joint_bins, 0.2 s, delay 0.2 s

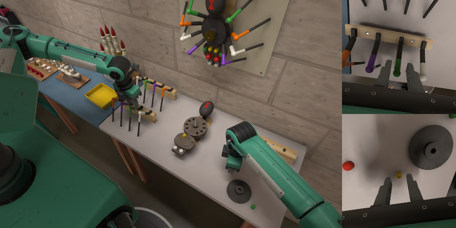R joints 66 55 -81 115 -108 86 -44, 501 -258 40, 0 0 -100, -97 -25 0, 30. L joints 102 50 -112 120 88 -74 -112, 501 220 125, 4 0 -100, -1 -100 0, 30. Torso joints 583. Base. Camera 103 -323 801, 50 41 -76, 56 -82 -8

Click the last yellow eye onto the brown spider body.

127 128 128 128 127 127 128 70 128 128 128 128 128 128 128 69 128 128 128 128
